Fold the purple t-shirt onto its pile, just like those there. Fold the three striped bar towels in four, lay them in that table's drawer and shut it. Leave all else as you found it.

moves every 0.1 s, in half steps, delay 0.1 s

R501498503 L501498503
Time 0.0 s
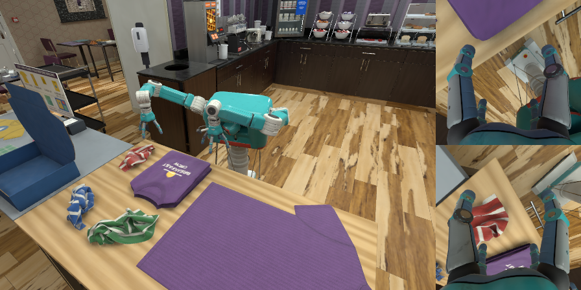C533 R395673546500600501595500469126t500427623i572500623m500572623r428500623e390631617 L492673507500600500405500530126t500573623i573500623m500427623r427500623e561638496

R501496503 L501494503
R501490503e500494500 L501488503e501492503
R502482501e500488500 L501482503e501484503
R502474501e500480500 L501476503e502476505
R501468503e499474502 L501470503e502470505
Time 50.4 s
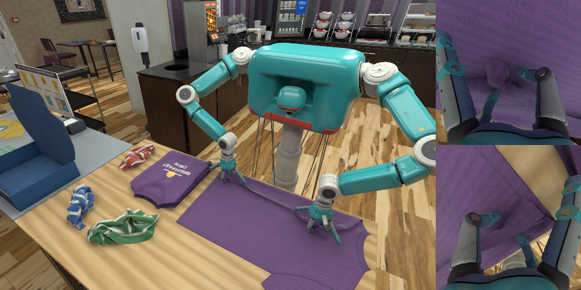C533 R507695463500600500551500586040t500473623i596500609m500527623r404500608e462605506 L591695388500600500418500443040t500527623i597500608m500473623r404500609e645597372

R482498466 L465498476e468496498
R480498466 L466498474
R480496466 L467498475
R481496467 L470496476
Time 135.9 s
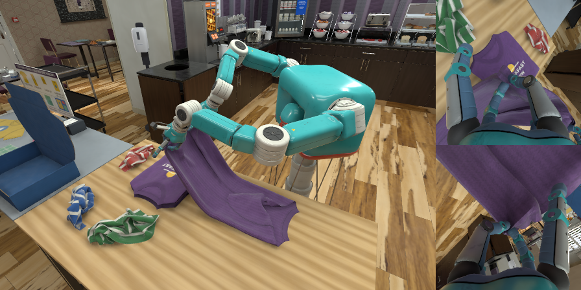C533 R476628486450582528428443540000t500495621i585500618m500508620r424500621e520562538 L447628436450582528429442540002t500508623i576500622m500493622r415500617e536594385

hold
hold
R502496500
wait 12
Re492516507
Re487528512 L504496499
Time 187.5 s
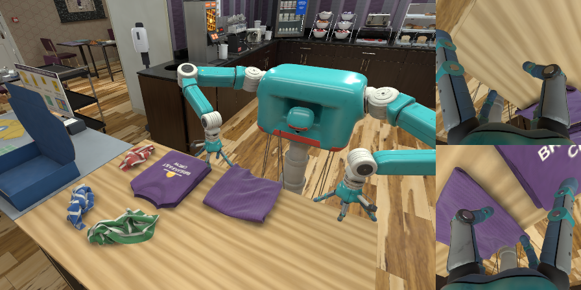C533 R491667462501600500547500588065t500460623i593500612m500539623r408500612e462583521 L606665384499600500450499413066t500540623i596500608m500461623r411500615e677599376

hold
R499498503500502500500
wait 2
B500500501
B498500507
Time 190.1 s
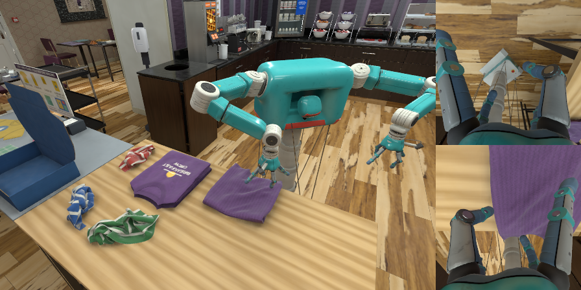C533 R552667428501600500471500596066t500460623i593500612m500539623r408500612e490583446 L688665460500600499529500404066t500540623i596500608m500461623r411500615e742599510

B489526572
B491528563
L498498499 B493529551
R500498500 B496531535
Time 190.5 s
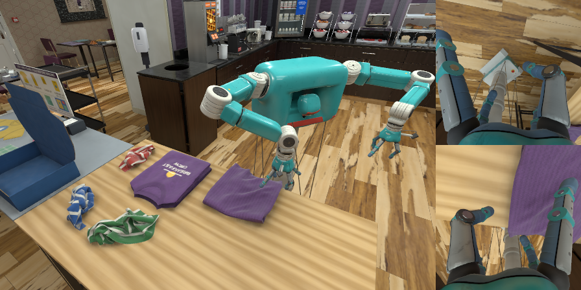C533 R564667425501600500458500591066t500460623i593500612m500539623r408500612e500583435 L695665475500600499542499409066t500540623i596500608m500461623r411500615e742599530

R497498501 L499498497 B498532519
R497498501 B497533499
L498498499 B494533483
R493498505 L495496502 B490532480
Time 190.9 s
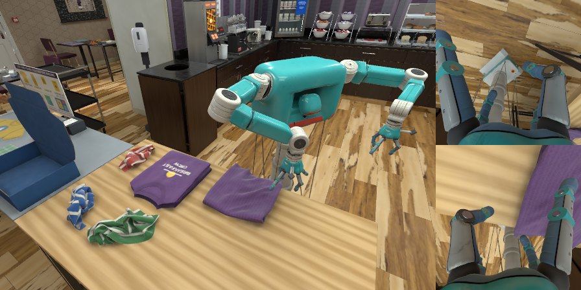C533 R565667425500600501457500591066t500460623i593500612m500539623r408500612e498583438 L696665476500600500543500410066t500540623i596500608m500461623r411500615e742599528

R497496505500500500500 B486530485
B484528479
B482527470
L498496499 B479525463
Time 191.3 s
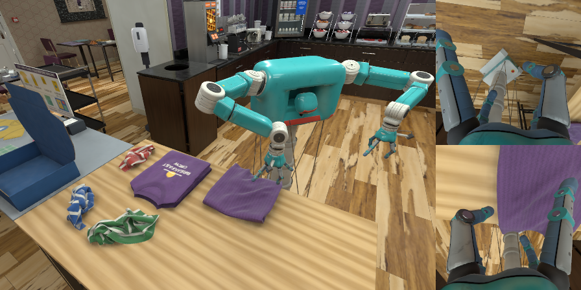C533 R550667437500600501469500595066t500460623i593500612m500539623r408500612e485583459 L687665471500600500532500405066t500540623i596500608m500461623r411500615e739599517

R497498501 L497496501 B476523457
B475520452
L500498500500502500500 B475518448
L498498498 B474515443
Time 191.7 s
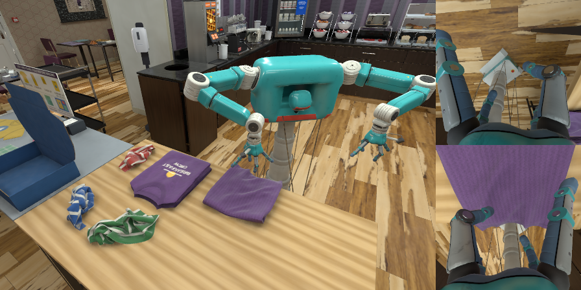C533 R530667460501600500489500599066t500460623i593500612m500539623r408500612e470583496 L671665466500600500512500401066t500540623i596500608m500461623r411500615e731599501

B474513441
B474510442
R500498500 B475507444
B477504444
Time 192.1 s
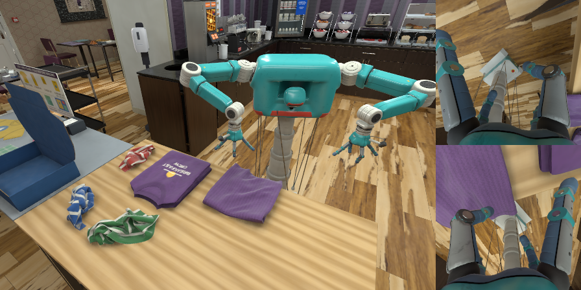C533 R513667491501600500512500599066t500460623i593500612m500539623r408500612e463583539 L651665464500600500488500401066t500540623i596500608m500461623r411500615e718599484

B479502442
B480500441
B482499441
B484497443
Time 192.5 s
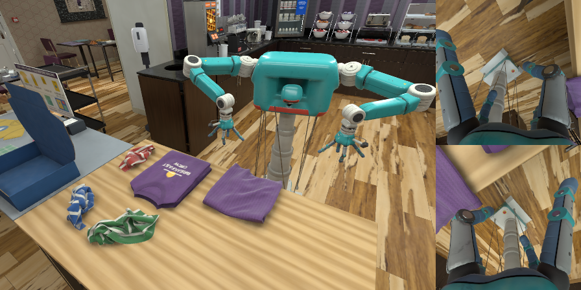C533 R506667517501600500529500596066t500460623i593500612m500539623r408500612e464583571 L637665467500600500471500404066t500540623i596500608m500461623r411500615e706599475

B486496446
B488495452
B491493461
B494492472
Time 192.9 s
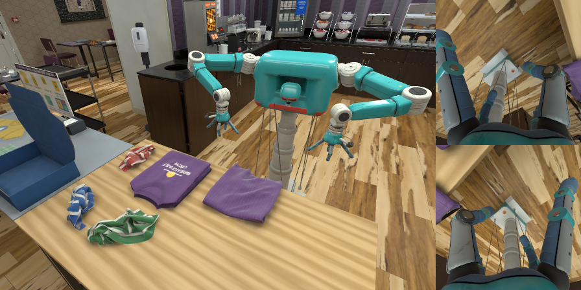C533 R502667535501600500541500591066t500460623i593500612m500539623r408500612e468583592 L626665469500600500459500409066t500540623i596500608m500461623r411500615e697599468

R499498498 B497491481
hold
R502498499 L503498503500498500500
hold
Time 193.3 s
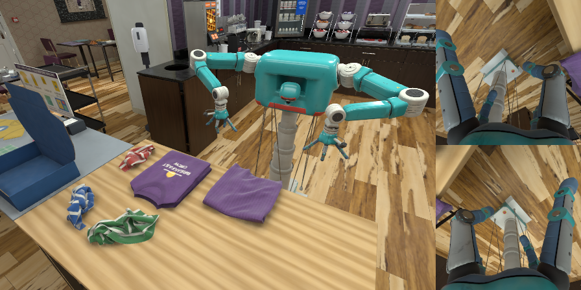C533 R501667540501600500545499590066t500460623i593500612m500539623r408500612e469583597 L622665468500600500456500410066t500540623i596500608m500461623r411500615e693599466

hold
hold
B500500500
E498490
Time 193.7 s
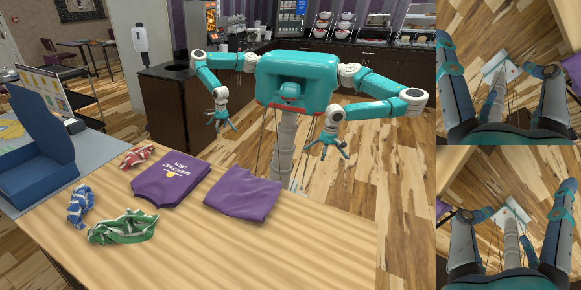C533 R501667540501600500545499590066t500460623i593500612m500539623r408500612e469583597 L622665469500600500456500410066t500540623i596500608m500461623r411500615e694599466

E492464
E485433
E480411
E480409
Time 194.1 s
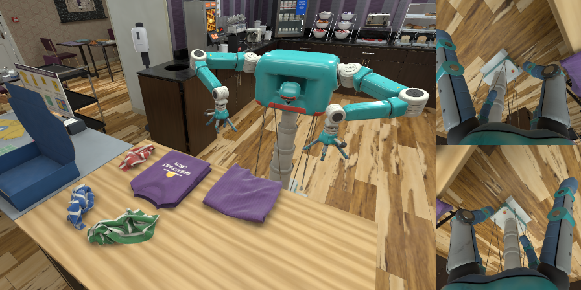C533 R501667540501600500545500590066t500460623i593500612m500539623r408500612e469583597 L622665469500600500456500410066t500540623i596500608m500461623r411500615e694599466

E484429
hold
hold
hold
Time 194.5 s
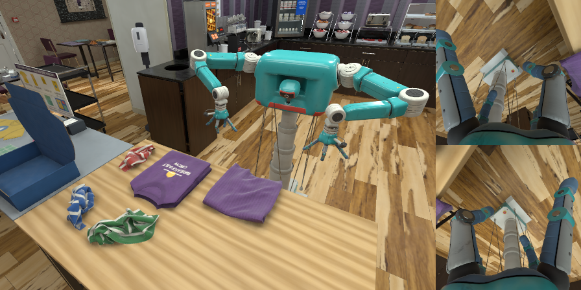C533 R501667540501600500545500590066t500460623i593500612m500539623r408500612e469583597 L622665469500600500456500410066t500540623i596500608m500461623r411500615e694599466

hold
hold
hold
hold
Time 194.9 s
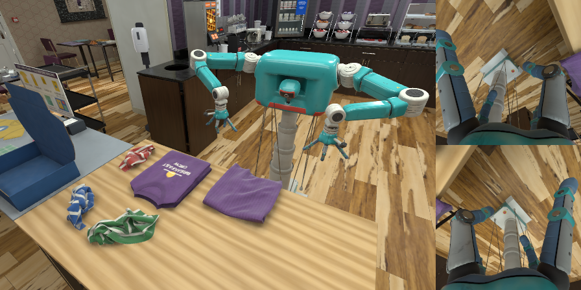C533 R501667540501600500545500590066t500460623i593500612m500539623r408500612e469583597 L622665469500600500456500410066t500540623i596500608m500461623r411500615e694599466

R508508491493500504500t500492500m500508500 L487508505493500504500t500508500m500492500
R518518480484502509500 L473520506484500509500
R529528470478502513500 L461532509476502511500
R534534462472502516500 L452536509471502514500
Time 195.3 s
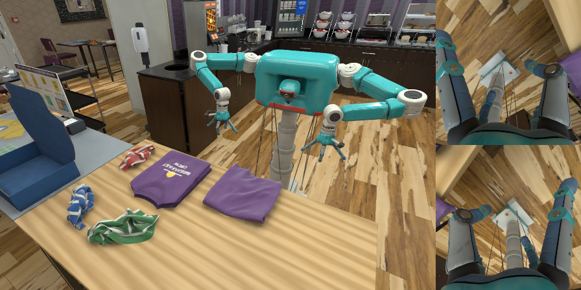C533 R503670536496600493545508589078t500454623i593500612m500545623r408500612e469587594 L618668469496600492456491411078t500546623i596500608m500455623r411500615e690603465

R536536458470502515500 L449540511471502517500
R536536458470502515500 L448540509471500517500
R536536458468500516500 L449540511470500515500
R534536459468502516500 L448540509470502515500
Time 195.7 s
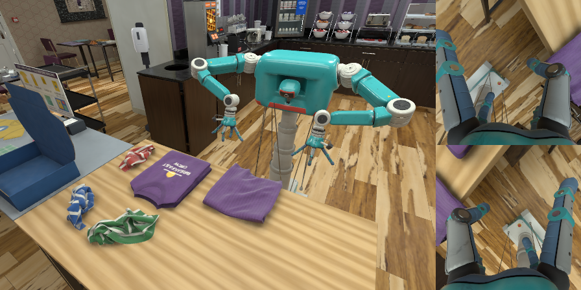C533 R511679527485595471544532584081t500452623i593500612m500547623r408500612e471598585 L607678471484594471458467416081t500547623i596500608m500453623r411500615e681615465

R533536458470502515500 L448540509471502517500
R533534460472502516500e528566461 L450538510471502517500
R525524472478502513500e524548470 L463528508478502513500
R517514481484500509500 L477516504485500506500e474520508
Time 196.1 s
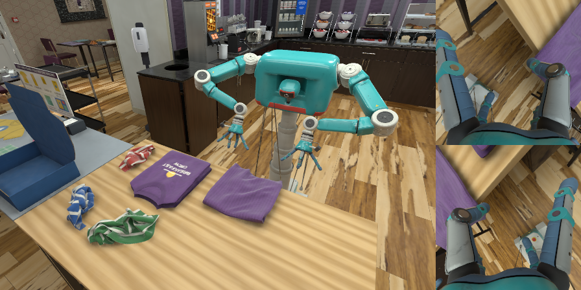C533 R518686518474584453540554574081t500452623i593500612m500547623r408500612e477612578 L595687472474584452461445426081t500547623i596500608m500453623r411500615e673627469

R511510487490500506500 L484510505489500504500e473498497
R514510488491500505500e514508476 L482510506491502505500e464484491
R529514486489500502500e531464426 L481512507491502505500e446462483
R524512486490500503500e558408376 L482512506491500505500e426440480
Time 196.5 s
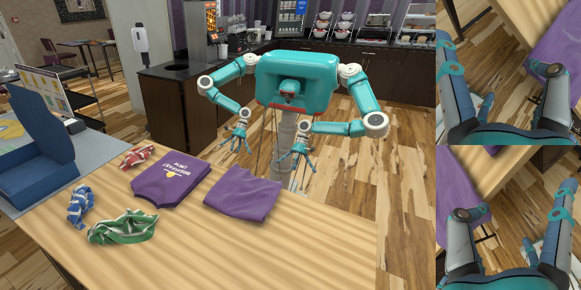C533 R521689514471579446537562569081t500452623i593500612m500547623r408500612e481612569 L591689473470578446463438431081t500547623i596500608m500453623r411500615e664623467

R517514486490500506500e603380346 L484516505490500506500e399422485
R506514483487502510500e634404360 L481520504488500507500e380426500
R503514482485504511500e617458407 L479520503485500506500e378442517
R511516482484504509500e581504448 L477520504485500506500e391466531
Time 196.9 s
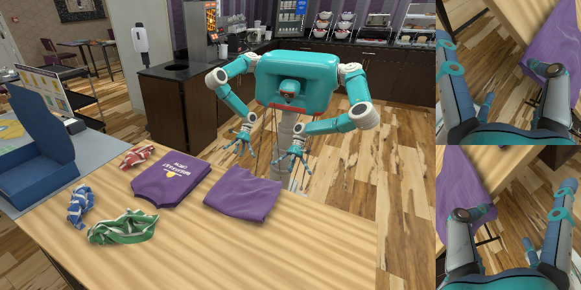C533 R524693510466571439533570563081t500452623i593500612m500547623r408500612e505594542 L586693473466571439466430437081t500547623i596500608m500453623r411500615e641608467

R520522479482502508500e566534466 L471524505482500508500e399490545
R526528473479502512500e562550476 L465528507478500510500e405512555
R526524473481502511500e551552484 L467526507481500511500e430524550
R519518482486502508500e535540493 L476520507486500508500e455524538
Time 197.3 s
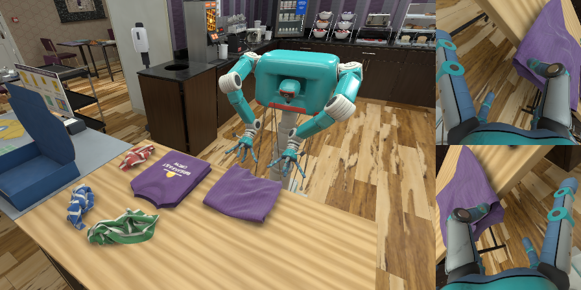C533 R528698504460559430529581552081t500452623i593500612m500547623r408500612e518603536 L579699474461559430471419448081t500547623i596500608m500453623r411500615e621609477

R510508490491500505500e517520497 L487510505
L495502503498500501500
hold
R501496502
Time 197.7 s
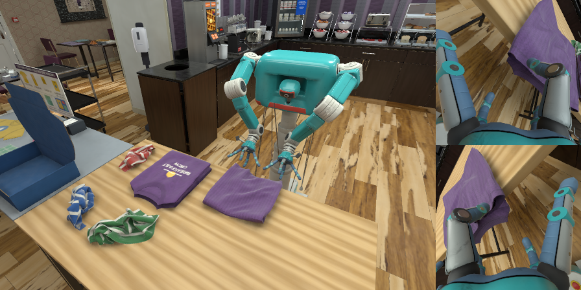C533 R529700502459554427526584547081t500452623i593500612m500547623r408500612e520606536 L576701474459555427474416452081t500547623i596500608m500453623r411500615e619611480

hold
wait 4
Lt500506500m500502500
Lt500504502m500511501
R501498502 Lt500511500m500510501
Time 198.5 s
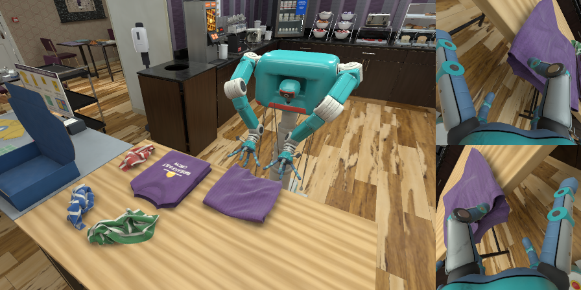C533 R529700502459554427526584547081t500452623i593500612m500547623r408500612e520605536 L576701474459555427473416452083t500551623i596500608m500456624r411500615e619611480

Lt500511499m500510500
Lt500511499m500510500
Lt500508499m500510499
Lt500507500m500510500
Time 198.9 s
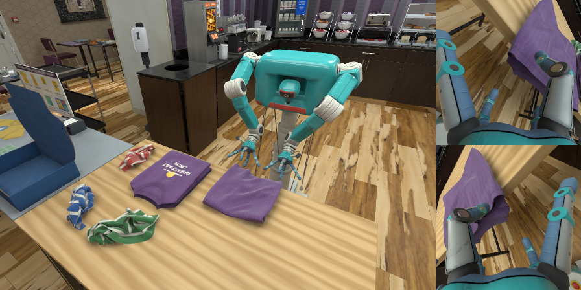C533 R529700502459554427526584547081t500452623i593500612m500547623r408500612e520606536 L576701474459555427473416452083t500564623i596500608m500468624r411500615e619611480

Lt500506499m500509499
Lt500506499
Lt500507499
Lt500506499
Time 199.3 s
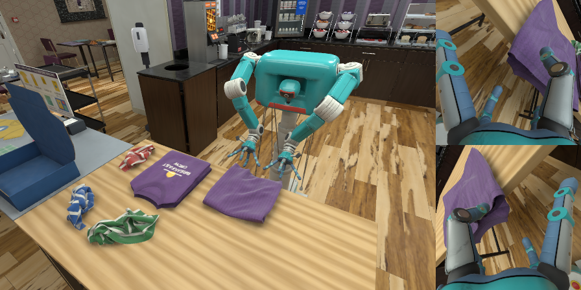C533 R529700502459554427526584547081t500452623i593500612m500547623r408500612e520606536 L576701474459555427473416452083t500572622i596500608m500476623r411500615e619611480

Lt500506498
Lt500508497
R498498497 L498504497t500507497
R496498493502500499500 L494514490t500506497
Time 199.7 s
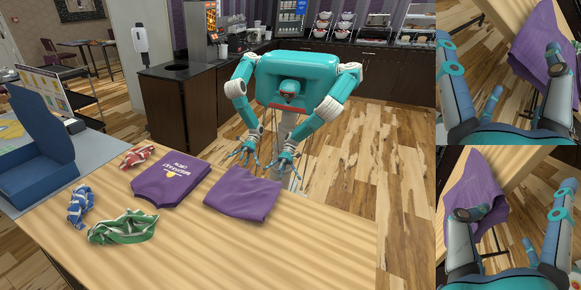C533 R529700501459554427526584547081t500452623i593500612m500547623r408500612e520606536 L576702474459555427474416452092t500582619i596500608m500477623r411500615e619611480

R494498490 L491522484t500505497
R492498486503500498500 L489522481501500497500e499510505
R491498484 L487520478t500502499e497508506
R491496484501500497500 L486516476502500499500e501504502
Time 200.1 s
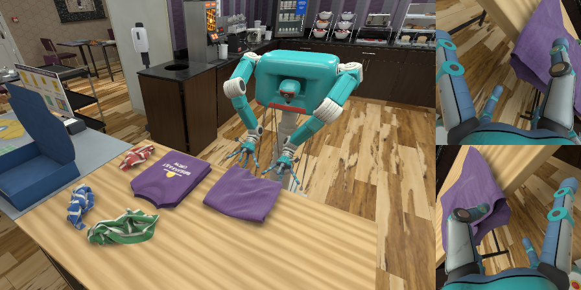C533 R527700498459556428527583549081t500452623i593500612m500547623r408500612e519604536 L574707469460556427472417452096t500586616i596500608m500477623r411500615e619614481

R493498483502500499500e487500505 L488510475
R492498482502500499500 L486504471502500499500t500499501
R490498483 L481500467
R490496483 L480498465
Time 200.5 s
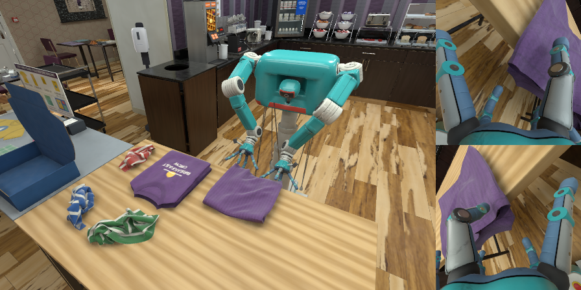C533 R525700494460557429528582550081t500452623i593500612m500547623r408500612e517604537 L570709463460557428472418451096t500586617i596500608m500477623r411500615e619615481

R489496481 L482496469t500499500
R489496481 L486494476
R490498483 L492490486
R491496484 L498484497
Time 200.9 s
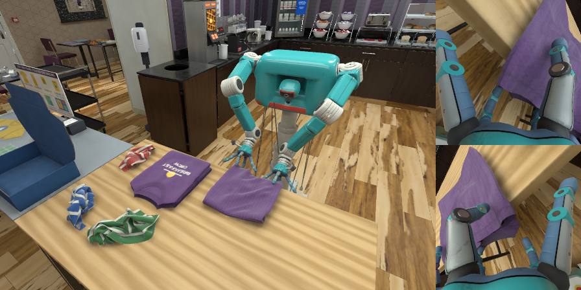C533 R523700490460557429528582550081t500452623i593500612m500547623r408500612e516603537 L567708457460557428472418451095t500585617i596500608m500477623r411500615e620614480

R492496486 L501472502
R492496486 L502464503e515480482
R494498490 L502468503
R496498493 L504476502
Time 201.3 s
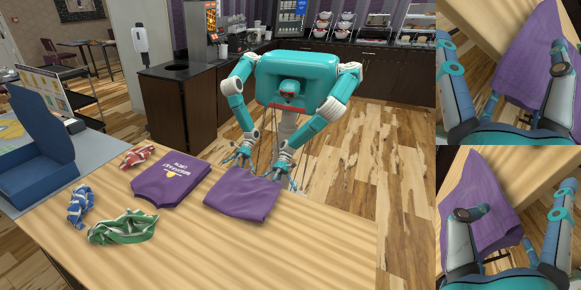C533 R521700487460557429528582550081t500452623i593500612m500547623r408500612e515603537 L567702458460557428472418450095t500585617i596500608m500477623r411500614e622610477

hold
L499492503
hold
hold
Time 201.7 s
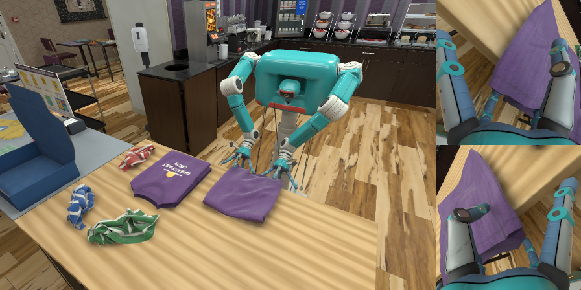C533 R521700487460557429528582550081t500452623i593500612m500547623r408500612e515603537 L567701458460557428472418451095t500585617i596500608m500477623r411500614e622609477

L501498502
Rt500501500m500499500 Lt500497502r494500495
Rt500505500m500495500 Lt500482506m500505500r493500494
Lt500483506
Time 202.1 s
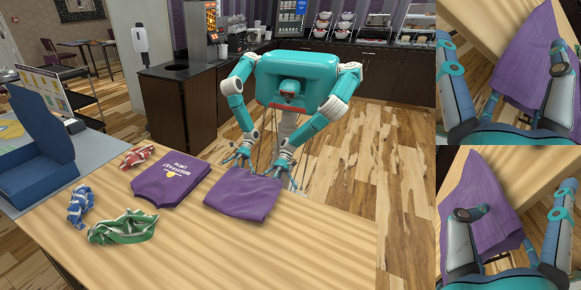C533 R521700487460557429528582550080t500453623i593500612m500547623r408500612e515603537 L567701458460557428472418451093t500583618i596500608m500477623r409500613e622609477

Rt500505500m500495500 Lt500485503m500505500
Rt500505500m500495500 Lt500487501m500505500
Rt500505500m500495500 Lt500487500m500505500
Rt500505500m500495500 Lt500488500m500505500
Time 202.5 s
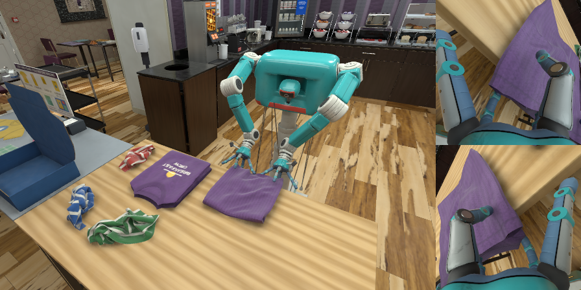C533 R521700487460557429528582550066t500460623i593500612m500540623r408500612e515603537 L567701458460557428472418451062t500559623i596500608m500483623r406500611e622609477

Rt500505500m500495500 Lt500489500m500506500
Rt500505500m500495500 Lt500491500m500506500
Rt500505500m500495500 Lt500493500m500506500
Rt500505500m500495500 Lt500495500m500506499
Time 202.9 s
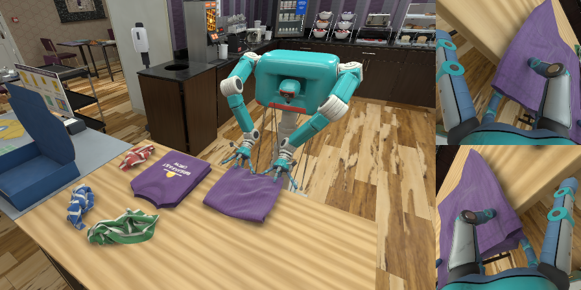C533 R521700487460557429528582550055t500466623i593500612m500535623r408500612e515603537 L567701458460557428472418451044t500547623i596500608m500489624r406500611e622609477

Rt500505500m500495500 Lt500495500m500506499
Rt500505500m500495500 Lt500495500m500506499
Rt500505500m500495500 Lt500495500m500506501
Rt500505500m500495500 Lt500495500m500506502
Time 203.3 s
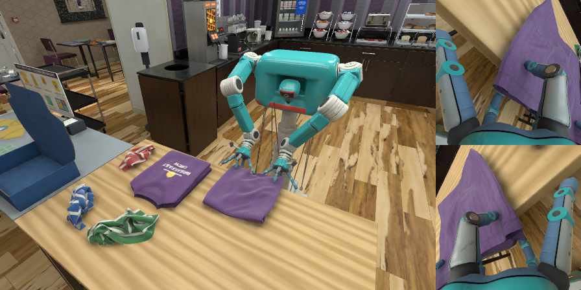C533 R521700487460557429528582550043t500472623i593500612m500529623r408500612e515603537 L567701458460557428472418451033t500541623i596500608m500495624r406500610e622609477

Rt500505500m500495500 Lt500495500m500507501
Rt500505500m500495500 Lt500495500
Rt500505500m500495500 Lt500495500
Rt500506500m500495500 Lt500495500
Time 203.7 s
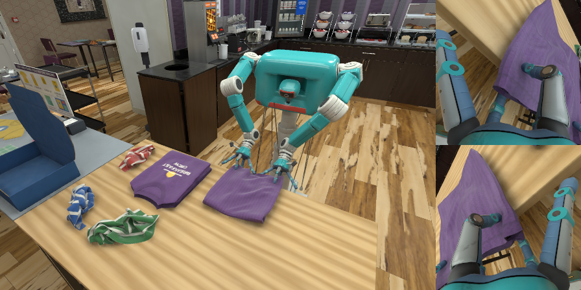C533 R521700486460557429528582550033t500477624i593500612m500523623r408500612e515603537 L567701458460557428472418451023t500536623i596500608m500500625r406500610e622609477

Rt500506500m500495500 Lt500495500
Rt500506499m500495500 Lt500494500
Rt500507499m500495500 Lt500494500m500499500
Rt500507499m500495500 Lt500494499
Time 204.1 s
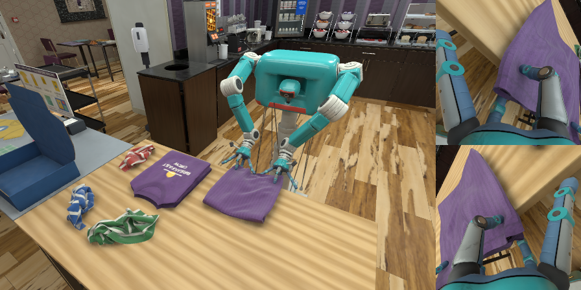C533 R521700486460557428528582550023t500482624i593500611m500518623r408500612e515603537 L567701458460557428472418451018t500531624i596500608m500500625r406500610e622609477

Rm500495500 Lt500493499
Rt500501499m500494500 Lt500493499m500501500
Rm500494500
Rm500494500 Lt500493499
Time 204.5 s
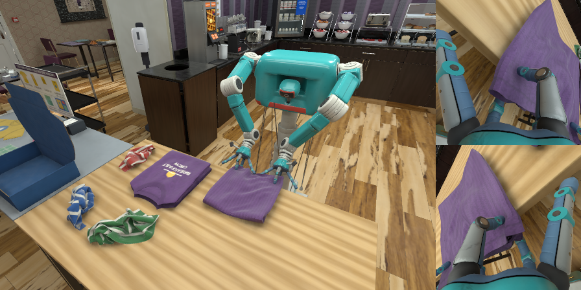C533 R521700487460557428528582550017t500482624i593500611m500513624r408500612e515603537 L567701458460557428472418451017t500527624i596500608m500497627r405500610e622609477

Rm500493499 Lt500492497i499500501m500512494
Rm500493499 Lt500483493i497500503m500527483r501500501
Rm500493499 Lt500475487i495500504m500537470r504500503
Rm500493501 Lt500475486i494500505m500535469r506500505
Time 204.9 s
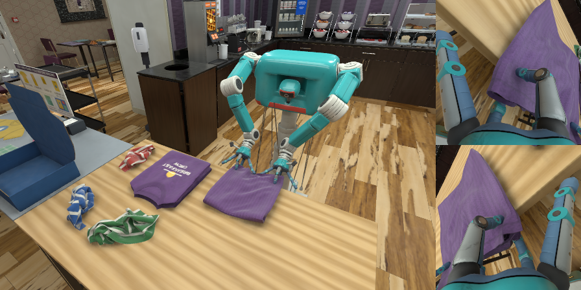C533 R521700487460557428528582550012t500482624i593500611m500507624r408500612e515603537 L567700458460556428472417451007t500525623i594500611m500505623r407500611e622609477

Rm500492501 Li495500504r506500504
Rm500492500 Li495500504m500532471r505500504
Rt500514494i502500498m500482487r498500498 Li495500504r506500504
Rt500523488i499500501m500470474r501500500 Li495500504r506500504
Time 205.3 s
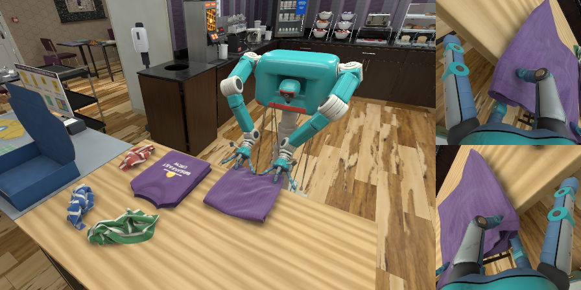C533 R521700487460557428528582550006t500481624i593500611m500501626r408500612e515603537 L567700458460556428472417451006t500524623i588500615m500505623r413500616e622609477

Rt500528482i497500503m500466466r503500502 Li497500502r503500502
Rt500527483i495500504m500467469r503500503 Lr503500502
Ri495500504r502500502 Li499500500
Ri496500503r502500501 Li498500501
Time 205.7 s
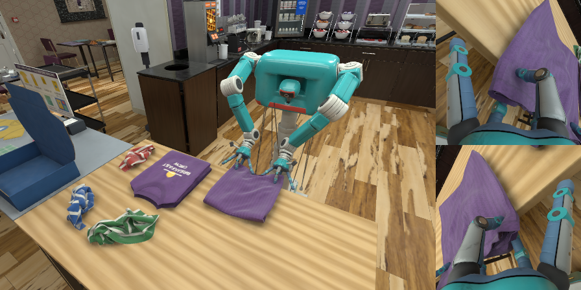C533 R521700486460557428528582549004t500483623i589500614m500501624r413500616e515603537 L567700458460556428472417451006t500524623i585500618m500505623r417500619e622609477

Ri497500502 Li497500502r501500500
Rr501500501 L502500503i496500502
Ri498500501
R501500502i498500501 Li498500501r503500501
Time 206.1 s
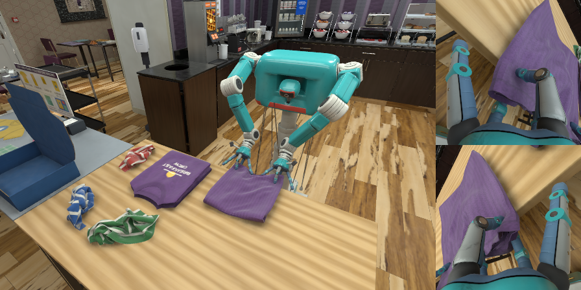C533 R521700486460557428528582549004t500483623i585500617m500501624r417500619e515603537 L567700458460556428472417451006t500524623i580500620m500505623r418500619e622609477

Ri497500502 Li497500501r504500502
Ri496500502 Lr505500502
Lr504500502
Ri498500501 L502498503i497500501
